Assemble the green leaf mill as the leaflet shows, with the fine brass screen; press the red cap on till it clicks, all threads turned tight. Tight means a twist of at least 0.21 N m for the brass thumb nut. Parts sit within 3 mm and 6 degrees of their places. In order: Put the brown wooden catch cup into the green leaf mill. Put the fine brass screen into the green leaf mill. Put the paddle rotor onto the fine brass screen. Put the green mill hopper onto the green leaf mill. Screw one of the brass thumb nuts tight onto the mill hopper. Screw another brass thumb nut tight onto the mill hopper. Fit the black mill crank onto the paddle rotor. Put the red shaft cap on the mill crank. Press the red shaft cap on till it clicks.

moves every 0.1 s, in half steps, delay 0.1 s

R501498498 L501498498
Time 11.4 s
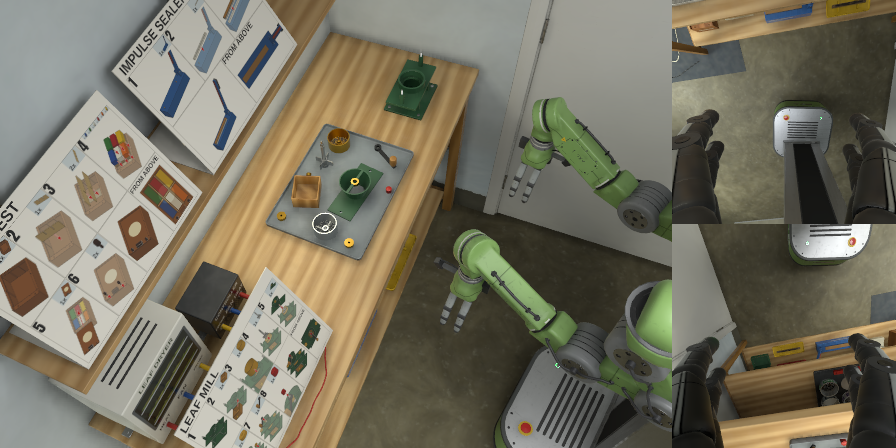C559 R600861500500600500444500417126t518426647i518574647m482574647r482426647e652824450 L547861410500600500555500583126t518574647i518426647m482426647r482574647e602824362

R496498499t500506500i500494500m500494500r500506500 L491500485500494500500
R487498500500498500500t500512500i500489500m500489500r500511500 L478500464500486500500
R479496501t500511500i500489500m500489500r500511500 L467502442500480500500
R472496500500498500500t500509499i500489499m500489499r500511499 L458502427500474500500
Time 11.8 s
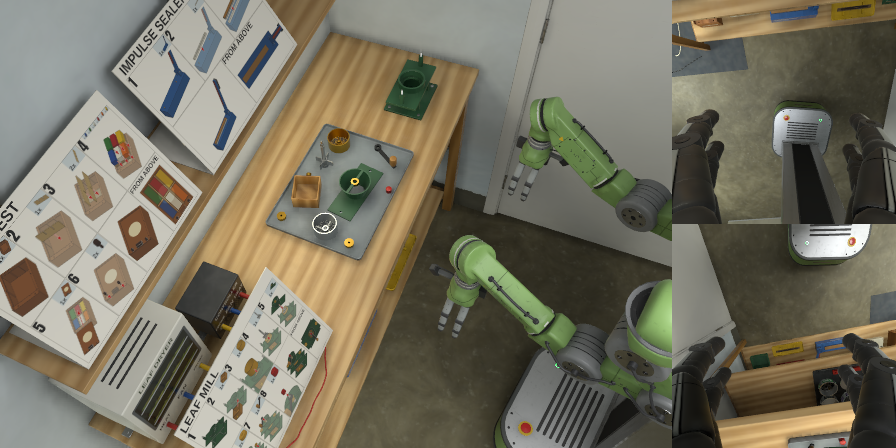C559 R598861501500600500445500416114t518435647i518565647m482565647r482435647e651824450 L543861405500600500550500587126t518574647i518426647m482426647r482574647e601824362

R468496498502496501500t500506500i500496500m500496500r500504500 L456502412500468500500
R467496496t500505500i500496500m500496500r500504500 L456502402499464502500
R465494495500496500500t500497501i500495501m500495501r500505501 L462502392499462502500
R467494493500496500500t500507502i500479501m500479501r500521501 L467502385499462502500
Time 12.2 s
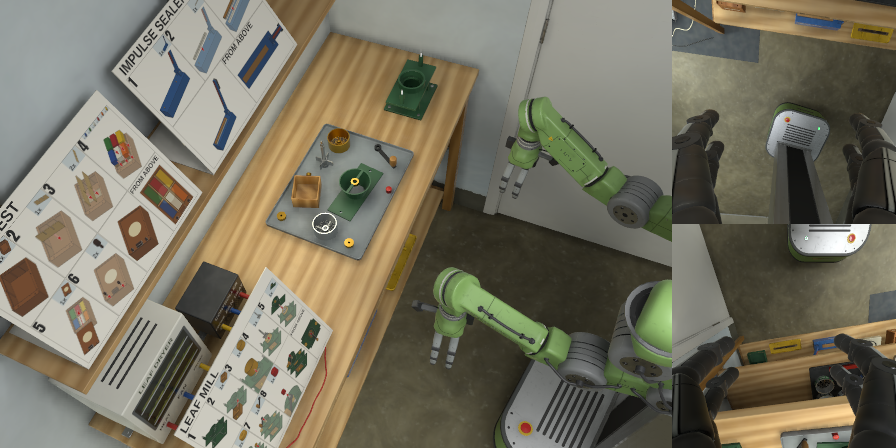C559 R591860501500600500447500415099t518443647i518558647m482558647r482442647e647823453 L534862386500600501527499596126t518574647i518426647m482426647r482574647e601825358

R468494492t500501500i500498500m500498500r500502500 L474502380497462500500
R469494488500496503500t500506500i500494500m500494500r500506500 L482502380497460500500
R470494486t500499499i500509499m500509499r500491499e482492503 L491502382499460502500
R474496484500496500500t500499499e483490502 L498502385499462502500
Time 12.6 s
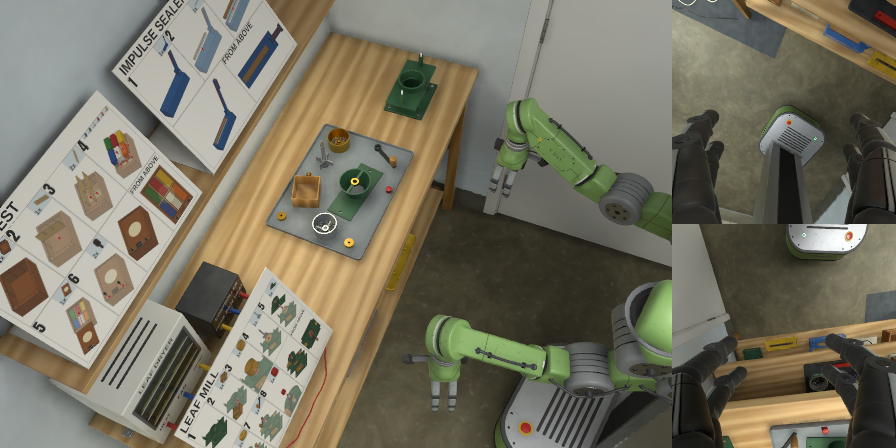C559 R584859499500600500449500414088t518446648i518549648m482549648r482451648e642822454 L528862361500600501498499600126t518574647i518426647m482426647r482574647e601825353

R479494485500496500500e486492501 L505504393497464500500
R483496486e490498500 L510502402497468500500
R486496486502496501500e491498498 L514500416497472500500
R490496487e494500498 L516500430497476500500
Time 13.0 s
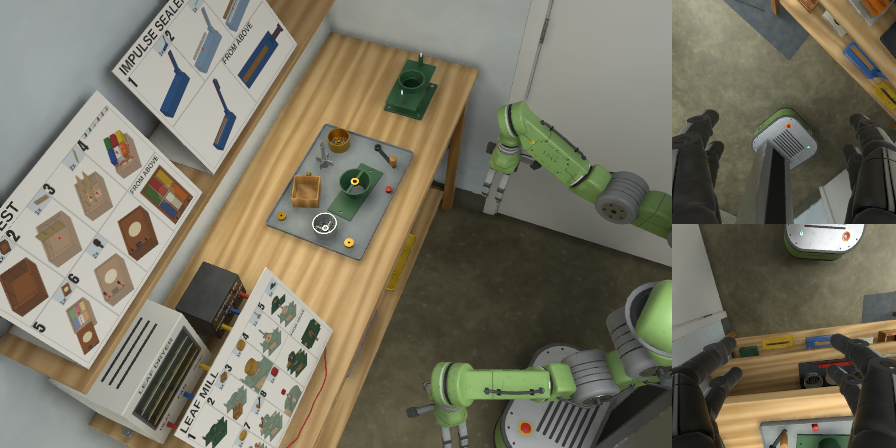C559 R579859496500600500451500413095t518444647i518555647m482555647r482445647e639821454 L529863338500600501473499596126t518574647i518426647m482426647r482574647e601826350

R495496491e496500499 L512500453498484499500
Re499500502 L506500479
hold
R503500500
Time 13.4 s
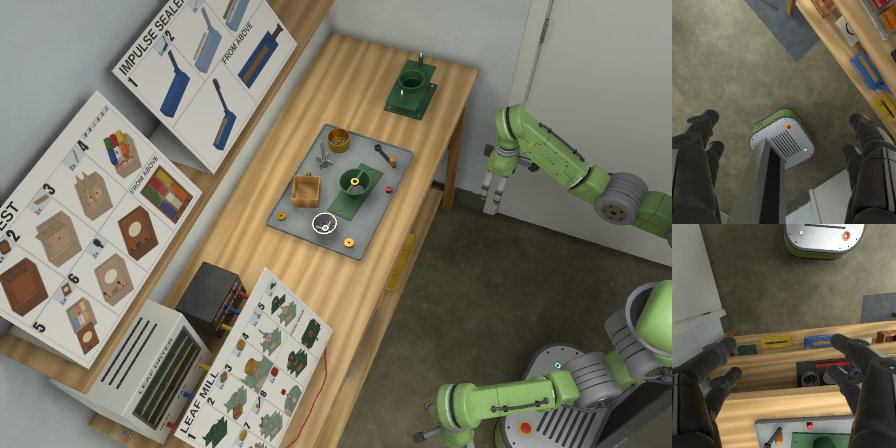C559 R577858494500600501452501412095t518444647i518555647m482555647r482445647e638820454 L531863330500600501464499593126t518574647i518426647m482426647r482574647e601826348

hold
hold
L503498500
R504498498 L504496498
hold
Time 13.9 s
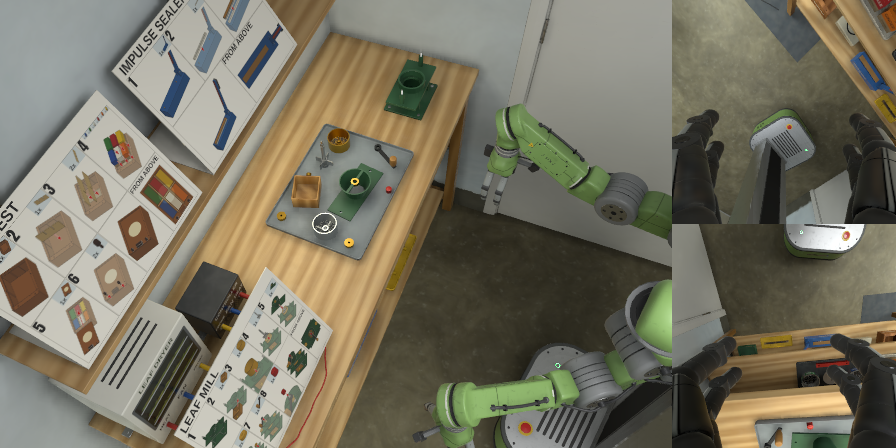C559 R577858494500600500452500412095t518444647i518555647m482555647r482445647e638820454 L531863330500600500464500593126t518574647i518426647m482426647r482574647e601826348

hold
R503498500
R503492500 L502494501
R503482500e499480502 L502482501e500490500
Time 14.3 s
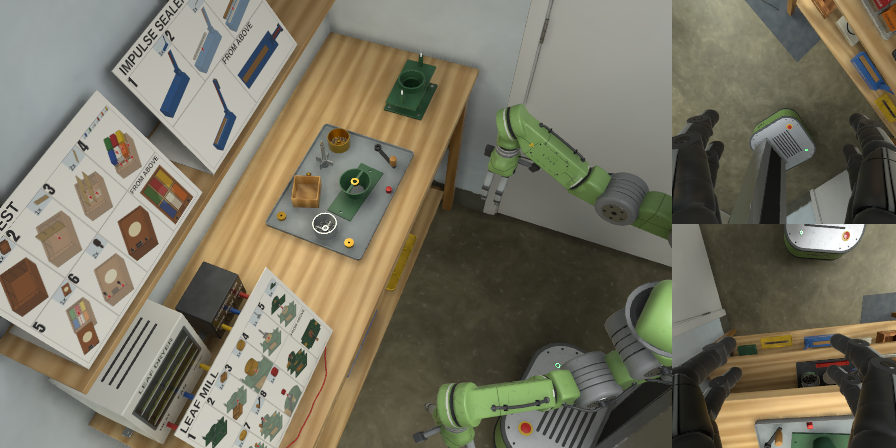C559 R577858494500600501452500412095t518444647i518555647m482555647r482445647e638820454 L531863330500600500464500593126t518574647i518426647m482426647r482574647e601826348

R503474500e499470502 L503474500e500480500
R503474500e499474502 L503474500e500478500
L503486500e500486500
R503496500
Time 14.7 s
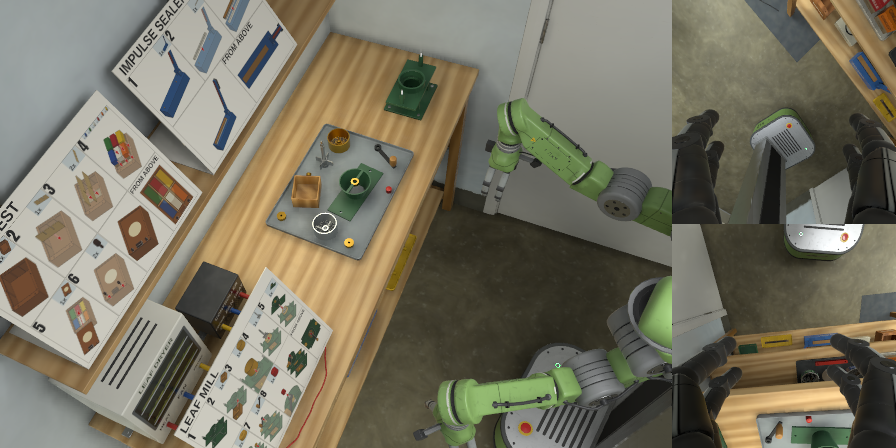C559 R578853494500600500452500412095t518444647i518555647m482555647r482445647e639816453 L531858330500600500464500593126t518574647i518426647m482426647r482574647e601822348

hold
hold
hold
hold
B504500501
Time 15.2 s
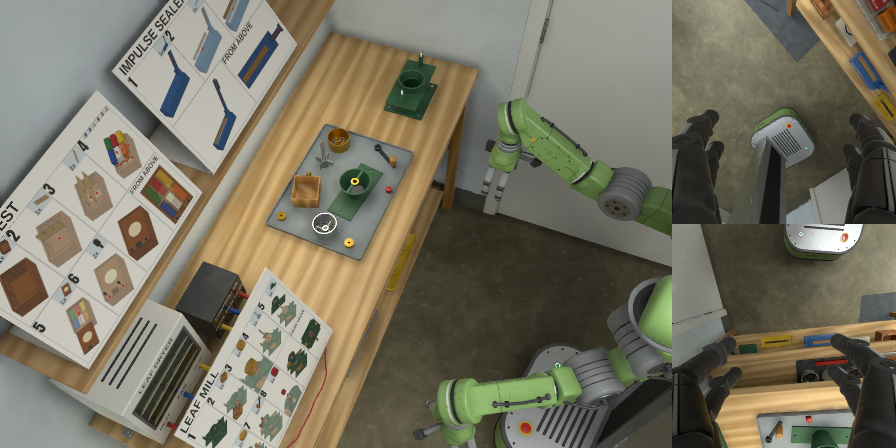C559 R578853494500600500452500412095t518444647i518555647m482555647r482445647e639815454 L531858330500600500464500593126t518574647i518426647m482426647r482574647e601821348

B511499504
B519499507
B526498509
B533498511
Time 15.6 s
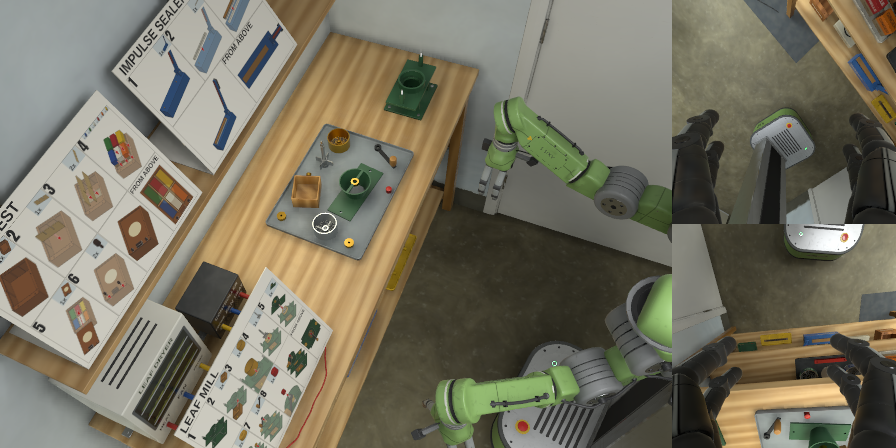C559 R574852495500600501453500412095t518444647i518555647m482555647r482445647e634815456 L529858331500600501463499593126t518574647i518426647m482426647r482574647e598821350

B540497514
L499500502 B545497516
B549497517
B552497518
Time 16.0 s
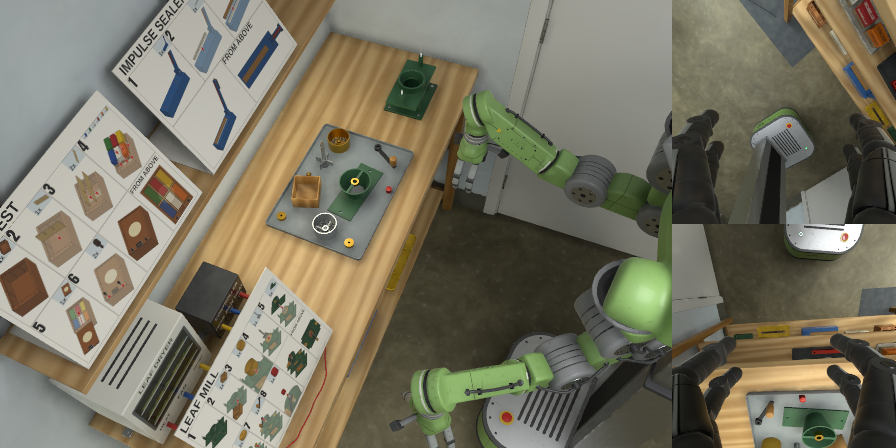C559 R555853502500600501457500410095t518444647i518555647m482555647r482445647e618815465 L517858336500600500459500591126t518574647i518426647m482426647r482574647e586821358

B556497520
B558497521
B558497520
B558497520
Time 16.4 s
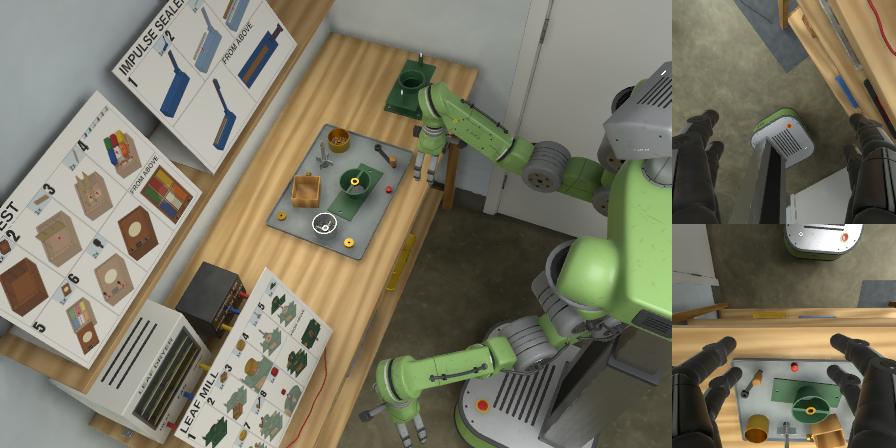C559 R529853510500600500462500407095t518444647i518555647m482555647r482445647e594815477 L501858342500600500454500589126t518574647i518426647m482426647r482574647e569821368

B556497519
B554497519
B549497518
B545497516
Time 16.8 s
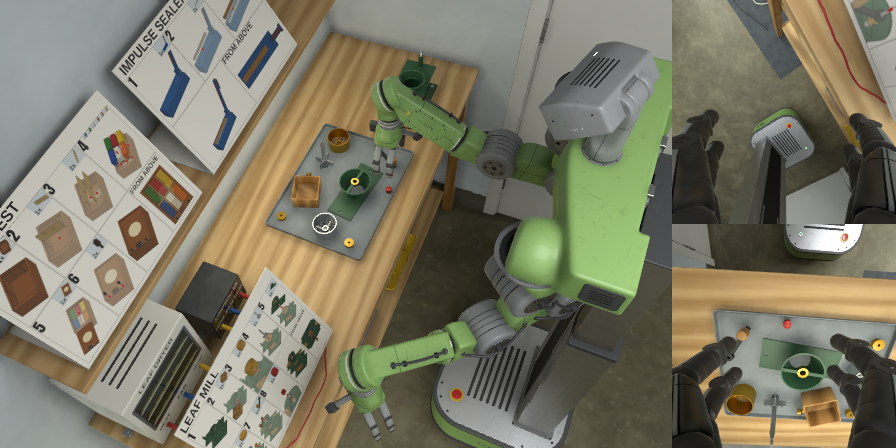C559 R502853517500600500468500405095t518444647i518555647m482555647r482445647e569815487 L483858348500600500449500586126t518574647i518426647m482426647r482574647e550821377

B540497514
B534498512
B527498509
B520498507
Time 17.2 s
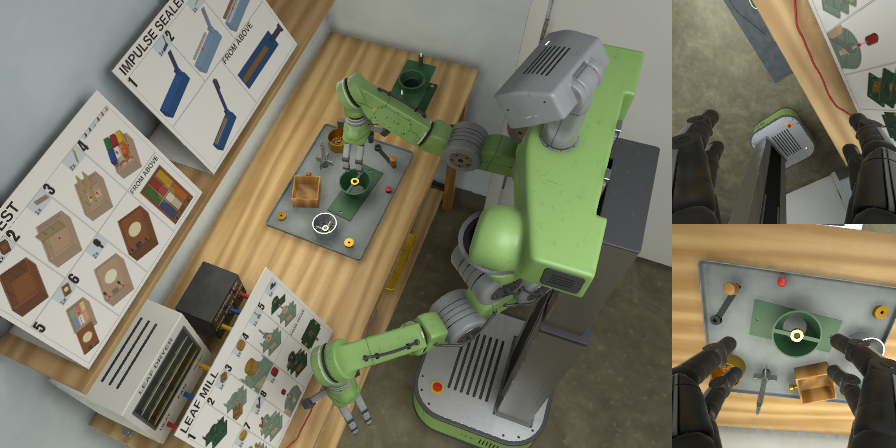C559 R482853521500600500472500404095t518444647i518555647m482555647r482445647e551815493 L471858351500600500445500584126t518574647i518426647m482426647r482574647e536821383

B512499504
hold
hold
hold
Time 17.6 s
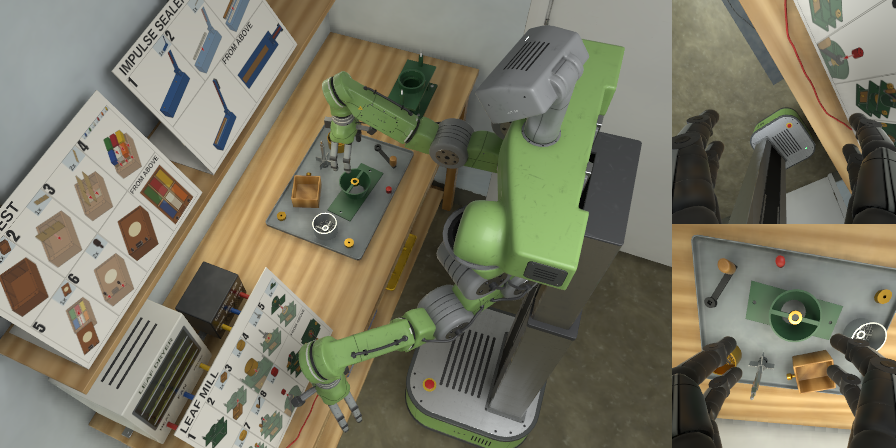C559 R475853522500600500473500404095t518444647i518555647m482555647r482445647e545815496 L467858352500600500444500583126t518574647i518426647m482426647r482574647e532821385

hold
hold
hold
B503497500
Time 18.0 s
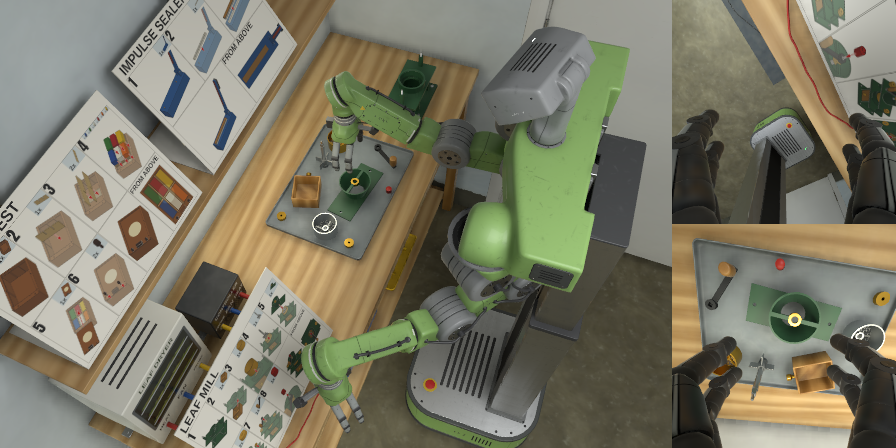C559 R476853521500600501473500404095t518444647i518555647m482555647r482445647e544815496 L467858351500600500444500583126t518574647i518426647m482426647r482574647e532821385

B508490500
B512485500
B509487500
hold
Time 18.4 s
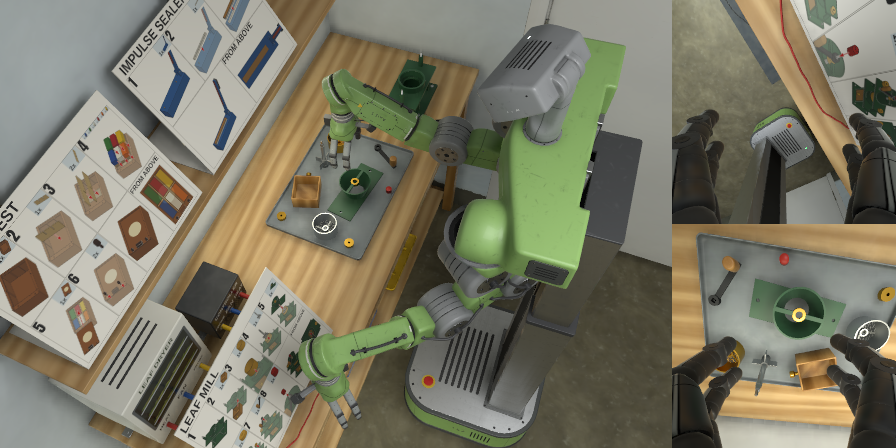C559 R475853525500600501473501404095t518444647i518555647m482555647r482445647e543815500 L466858355500600501444499583126t518574647i518426647m482426647r482574647e530821389

hold
hold
hold
hold
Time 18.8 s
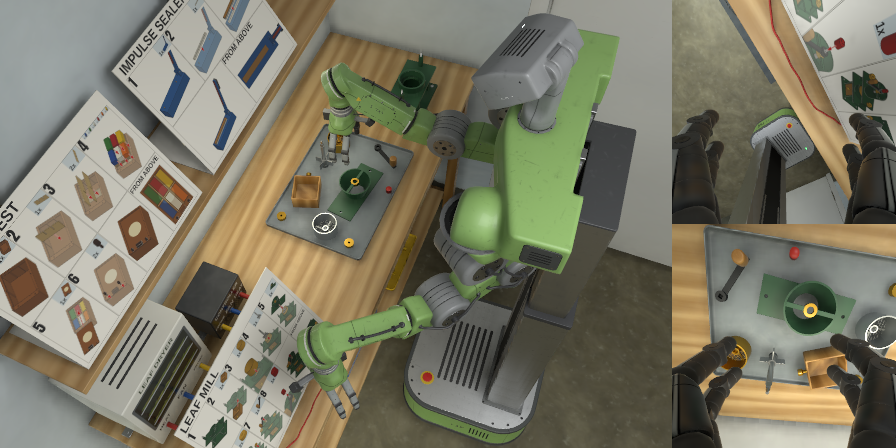C559 R475853528500600500473500404095t518444647i518555647m482555647r482445647e543815502 L465858358500600500444500583126t518574647i518426647m482426647r482574647e530821391

hold
hold
hold
hold
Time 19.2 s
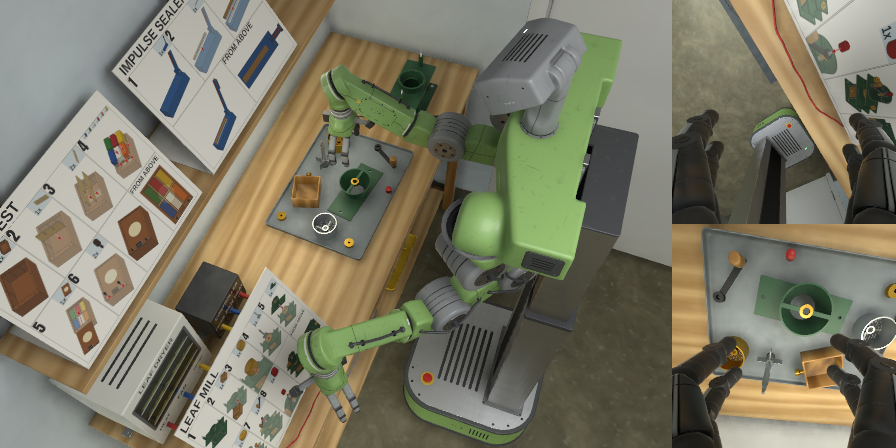C559 R474853527500600500473500404095t518444647i518555647m482555647r482445647e543815502 L465858358500600500444500583126t518574647i518426647m482426647r482574647e530821390

hold
R502488496t500508500i500495500m500495500r500505500
R497484500t500513500i500490500m500490500r500510500
R487496500500498500500t500513500i500489500m500489500r500511500
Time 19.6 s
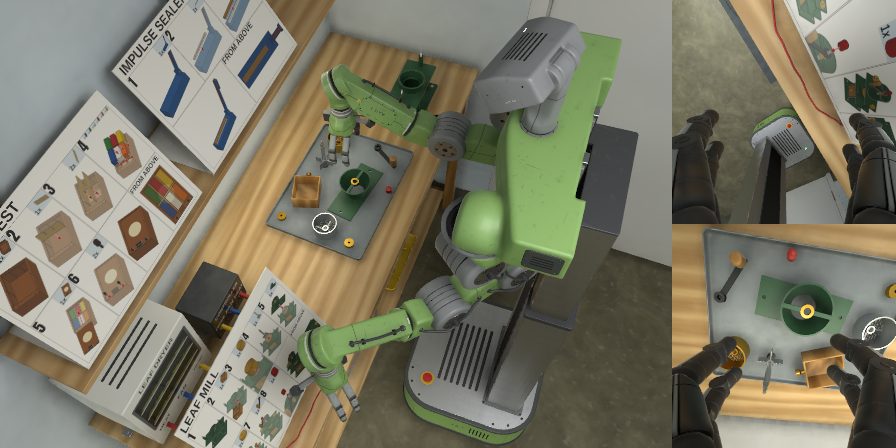C559 R474852527500600501473500404093t518446647i518554647m482554647r482446647e543815502 L465858357500600500444500583126t518574647i518426647m482426647r482574647e530821391

R476512498500494500500t500507500i500489500m500489500r500511500
R458526495500492500500t500503500i500489500m500489500r500511500e467502506
R441536493498488501500t500502500i500488500m500488500r500512500
R427546491498486501500t500504500i500488500m500488500r500512500
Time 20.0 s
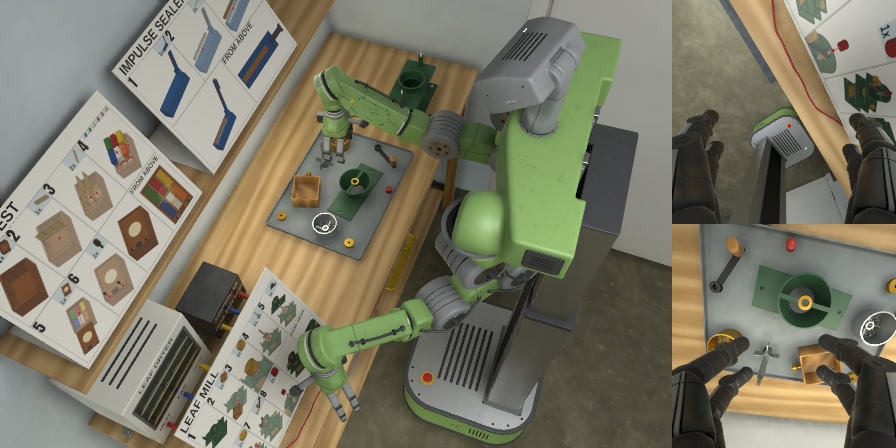C559 R469854527501600500477501403067t518458647i518541647m482541647r482459647e538814502 L465858358500600500444500583126t518574647i518426647m482426647r482574647e530821391

R419552490500484503500t500509500i500488500m500488500r500512500
R423548489501486504500t500512500i500487500m500487500r500513500
R434540490501488504500t500512500i500488500m500488500r500512500
R452528494501490504500t500512500i500494500m500494500r500506500
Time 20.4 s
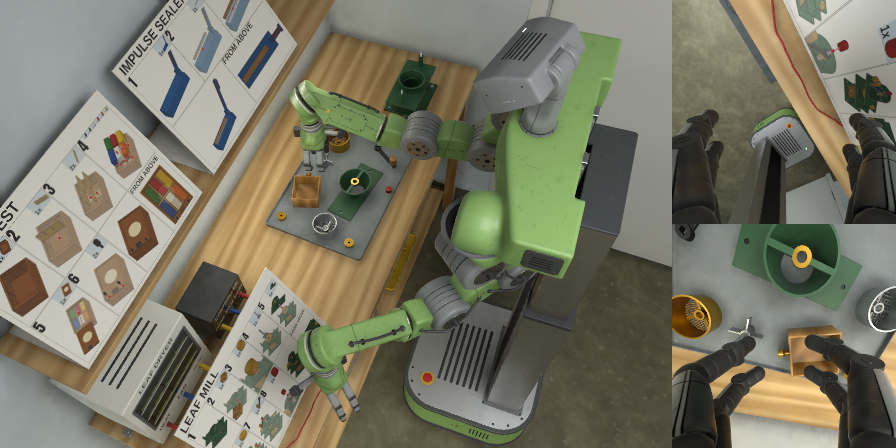C559 R452865525501600500487500401045t518466647i518527647m482527647r482473647e524816504 L465858358500600500444500583126t518574647i518426647m482426647r482574647e530821391

R471518495t500503500i500497499m500497499r500503499
R488508497500498503500t500508498i500487496m500487496r500513496
Rt500503500i500498500m500498500r500502500
Rt500505500
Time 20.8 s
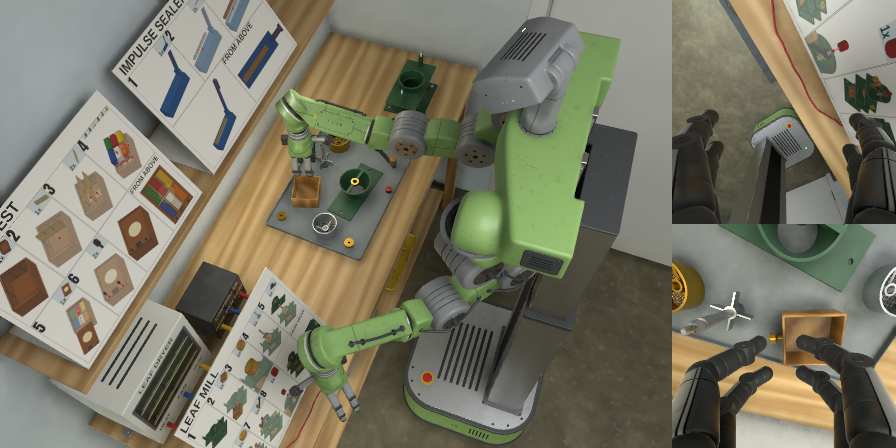C559 R444870524501600500492500400027t518476646i518519646m482519646r482481646e518815504 L465858357500600500444500583126t518574647i518426647m482426647r482574647e530821391

Rt500504499i500497499m500497499r500503499
Rt500502500i500503500m500503500r500497500
hold
R501510502t500499501i500504501m500504501r500496501
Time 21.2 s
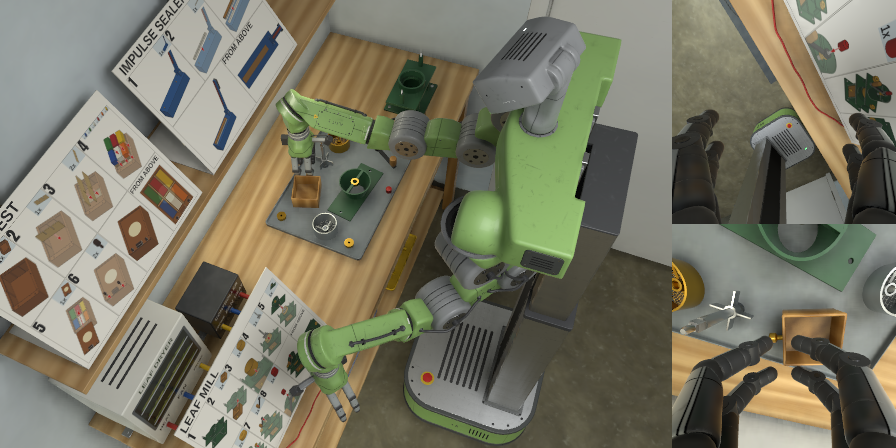C559 R444870524500600500492500400017t518482646i518515645m482515645r482485645e518816504 L465858357500600500444500583126t518574647i518426647m482426647r482574647e530821391

R501526502i500502501m500502501r500498501
R501540502
R501548502
R503546500
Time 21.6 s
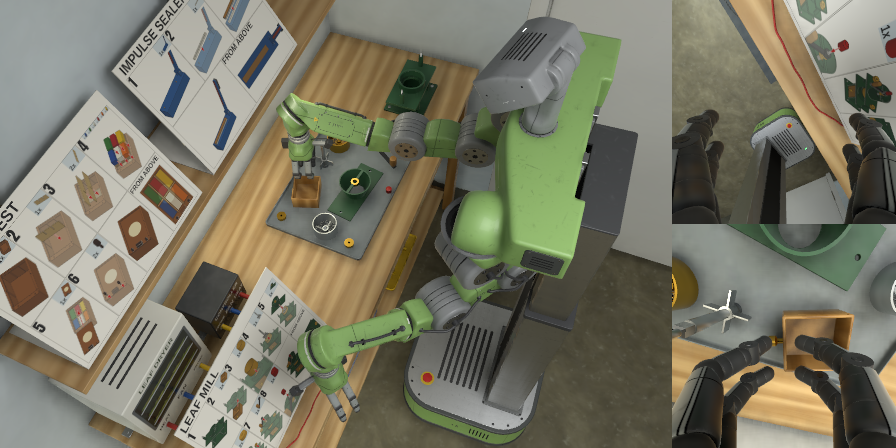C559 R444875524500600500492500400022t518481647i518519646m482519646r482481646e518818505 L465858357500600500444500583126t518574647i518426647m482426647r482574647e530821391

R503538500501500502500
R503526500
hold
R503500500
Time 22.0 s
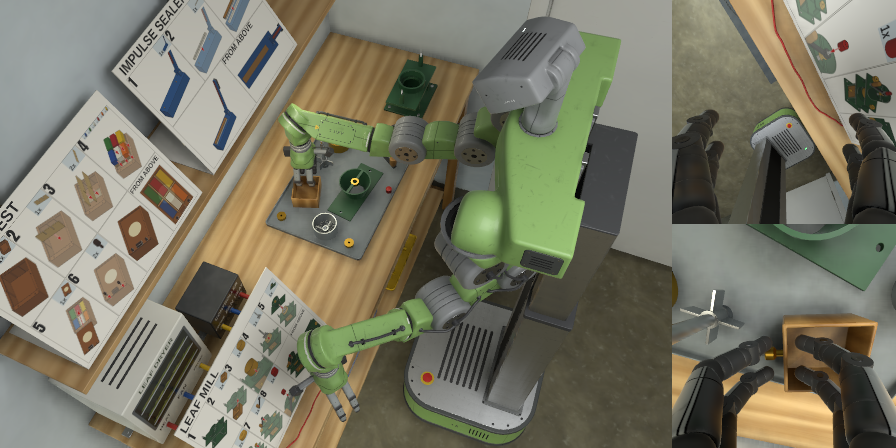C559 R444884524500600500492500400022t518481647i518519647m482519647r482481647e519821504 L465858358500600500444500583126t518574647i518426647m482426647r482574647e530821391

hold
hold
Rt500505500i500495500m500495500r500505500
hold
Rt500505500i500495500m500495500r500505500
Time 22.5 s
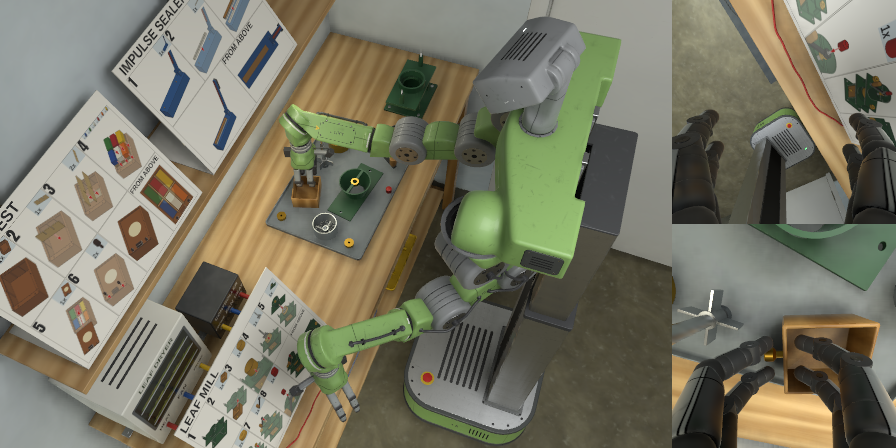C559 R444884524500600500492500400018t518483647i518517647m482517647r482483647e519821504 L465858357500600500444500583126t518574647i518426647m482426647r482574647e530821391

Rt500505500i500495500m500495500r500505500
Rt500505500i500495500m500495500r500505500
Rt500505500i500495500m500495500r500505500
Rt500505500i500495500m500495500r500505500
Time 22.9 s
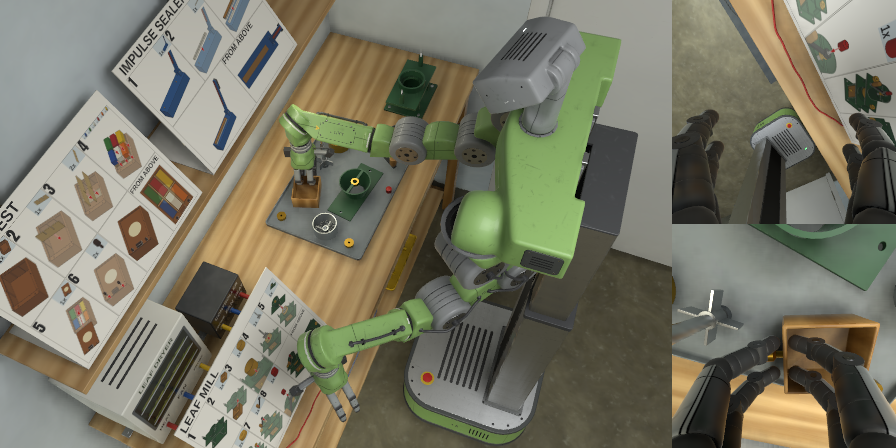C559 R444884524500600500492500400006t518490647i518511647m482511647r482489647e519821504 L465858357500600500444500583126t518574647i518426647m482426647r482574647e530821391

Rt500505500i500495500m500495500r500505500
Rt500500499i500499500m500497500r500505500
Rt500509495i500486493m500486493r500513493
Rt500518490i500473484m500473484r500526485
Rt500525485i500465476m500465475r500534476
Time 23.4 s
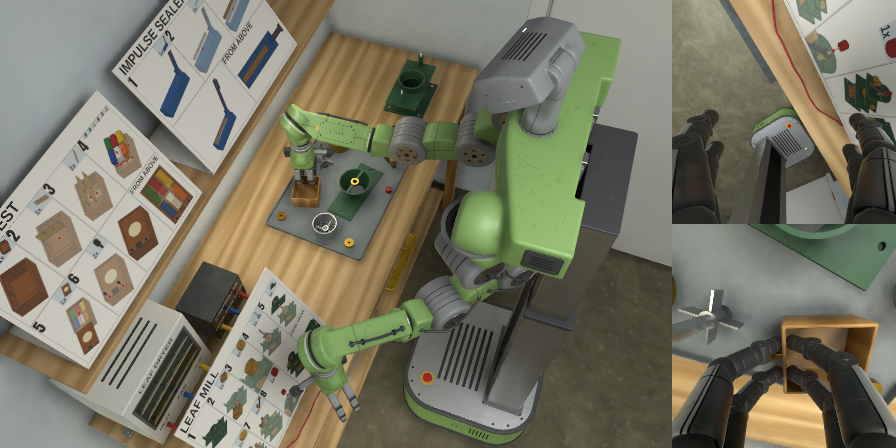C559 R444884524500600500492500400001t518492646i518509647m482509647r482492647e519821504 L465858357500600500444500583126t518574647i518426647m482426647r482574647e530821391

Ri500466477m500466477
Rt500523486
R503488500r500532478
R503470500
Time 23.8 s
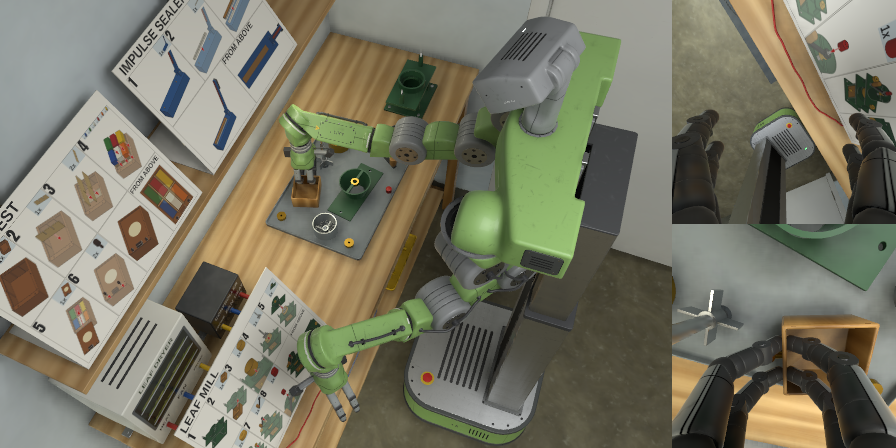C559 R444884524500600500492500400000t518494645i518507646m482507646r482494646e519821504 L465858357500600500444500583126t518574647i518426647m482426647r482574647e530821391

R514452505
R530440512
R552430521
R571418529
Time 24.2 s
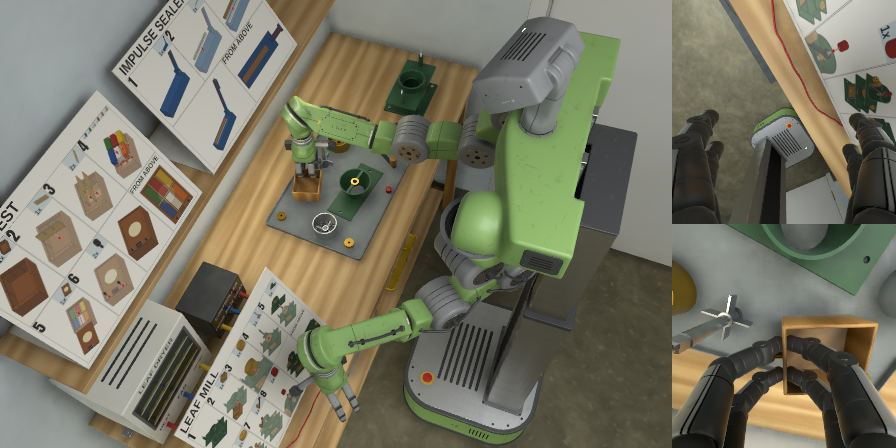C559 R446875525499600500492500400000t518494645i518507646m482507646r482494646e521820504 L465858357500600500444500583126t518574647i518426647m482426647r482574647e530821391

R590426537
R603446544
R612474550
R617494553
